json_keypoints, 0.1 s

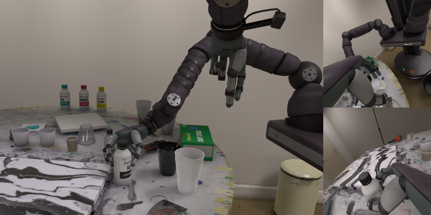R 767 -104 69, 31 78 -55, 93 -37 0, 44, tips 15 12 140, 23 70 140, 6 71 140, -9 33 62, -22 33 56. L 572 161 330, 0 0 -100, 59 81 0, 50, tips 15 -9 140, 24 -74 141, 6 -75 140, -9 -32 70, -22 -32 63. Camera 916 749 484, -29 -92 -27, -96 29 4
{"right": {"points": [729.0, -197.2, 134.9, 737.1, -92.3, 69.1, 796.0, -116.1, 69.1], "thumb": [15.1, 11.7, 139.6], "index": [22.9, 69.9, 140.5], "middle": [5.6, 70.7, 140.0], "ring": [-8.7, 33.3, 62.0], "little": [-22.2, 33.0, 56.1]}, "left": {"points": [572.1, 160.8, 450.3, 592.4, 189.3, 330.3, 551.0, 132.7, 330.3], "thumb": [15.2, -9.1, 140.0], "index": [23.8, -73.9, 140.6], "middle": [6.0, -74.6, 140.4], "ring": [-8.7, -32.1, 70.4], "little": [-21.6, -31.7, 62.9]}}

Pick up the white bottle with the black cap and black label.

{"right": {"points": [729.2, -197.4, 134.8, 743.9, -95.1, 69.0, 789.4, -113.5, 69.0], "thumb": [18.1, 53.8, 127.6], "index": [20.6, 46.8, 132.5], "middle": [5.3, 48.8, 131.8], "ring": [-8.7, 34.5, 58.4], "little": [-22.2, 34.1, 52.5]}, "left": {"points": [572.2, 160.5, 450.3, 592.6, 189.3, 330.3, 551.0, 132.3, 330.3], "thumb": [15.2, -8.1, 139.9], "index": [23.9, -74.1, 140.6], "middle": [6.8, -74.3, 140.4], "ring": [-8.7, -32.5, 70.3], "little": [-21.6, -31.6, 63.0]}}
